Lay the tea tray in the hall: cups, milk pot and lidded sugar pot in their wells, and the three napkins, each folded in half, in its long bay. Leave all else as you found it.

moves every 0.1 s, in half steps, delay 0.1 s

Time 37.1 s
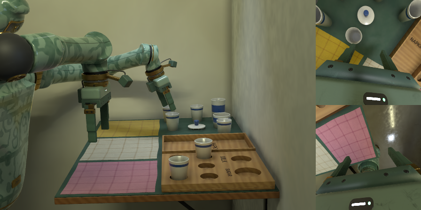C512 R458583524499600500486500401110e426523459 L506596663532594513537500407074e425560689

L499500547
L498500528
L500498513502500499500
hold
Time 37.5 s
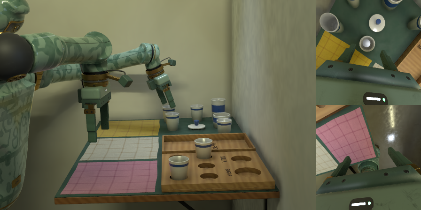C512 R458583524499600500486500401110e426523459 L506596673532594513538500407074e423559691

hold
L497498499
L497500499
L500504500
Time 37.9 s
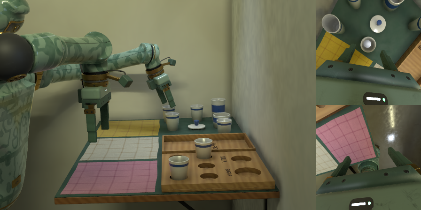C512 R458583524499600500486500401110e426523459 L506596673532594513538500407074e423559691

L504512500
L508524503
L512534505
L512540505
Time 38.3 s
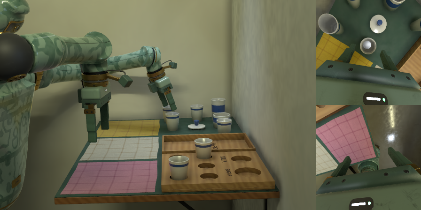C512 R458583524499600500486500401110e426523459 L508601674532594513538500407074e423561690

L513542505
L513540505
L512536505
L509526505
